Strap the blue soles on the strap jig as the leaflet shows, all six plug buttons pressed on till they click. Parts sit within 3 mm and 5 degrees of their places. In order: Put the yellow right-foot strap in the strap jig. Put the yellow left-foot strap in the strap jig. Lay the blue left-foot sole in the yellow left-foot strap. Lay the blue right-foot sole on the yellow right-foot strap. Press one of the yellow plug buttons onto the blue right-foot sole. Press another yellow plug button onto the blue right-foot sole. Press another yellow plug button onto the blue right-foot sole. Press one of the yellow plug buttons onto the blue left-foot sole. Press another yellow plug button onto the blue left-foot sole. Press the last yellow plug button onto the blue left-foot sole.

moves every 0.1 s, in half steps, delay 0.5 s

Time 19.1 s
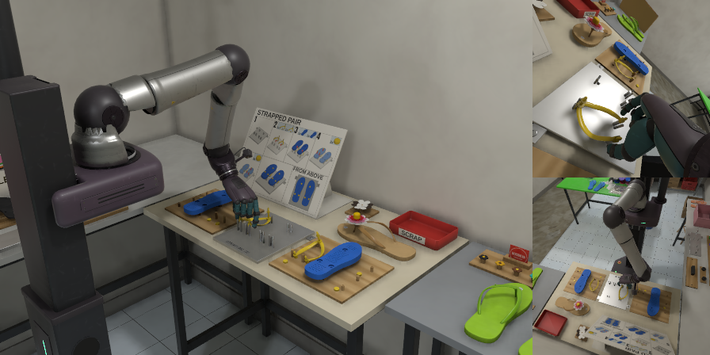C523 R479693624497600499568501427041t515508624i515585626m506544569r490540560l479539555e475570594

Rr500500502
hold
R499496497r500501501
R499474497
R502450497t500504500i500497500e506464483
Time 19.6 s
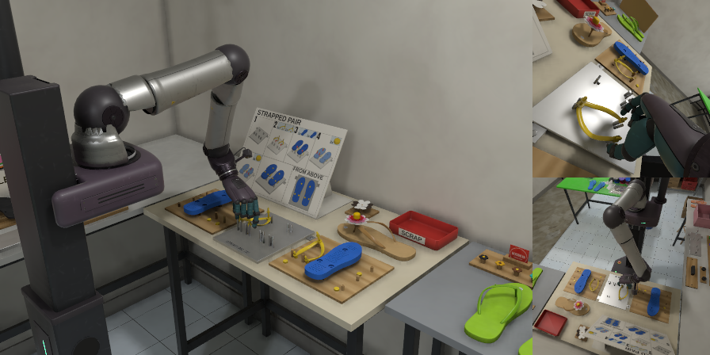C523 R479693624497600499568501427040t515509624i515584626m506544574r490539565l479539559e475570594

R509436494501492498500t500512500i500490500e505448477
R519438489500482496500i500490500e503444476
R530452483500468493500t500510500i500488500e503450476
R540468478501458491500t500508500i500493500e502456478
R545482474501452491500t500502500i500494500
R547490471502450489500t500503500
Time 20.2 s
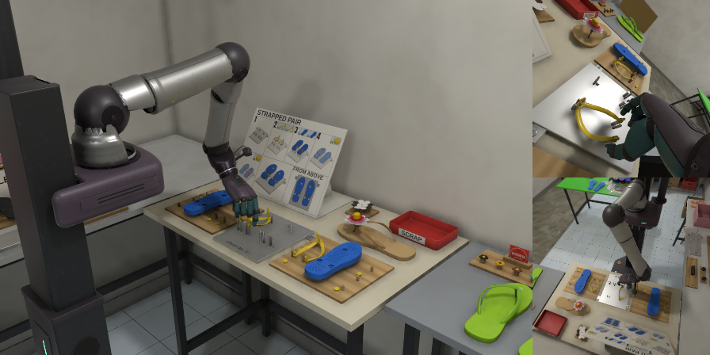C523 R479689624498600499568501427038t515510624i515583626m506544574r490540566l479539559e476566592

R549494472500450488500i500495499
R547498471500450488500i500500499
R548498474500448488500
R547500471500448488500
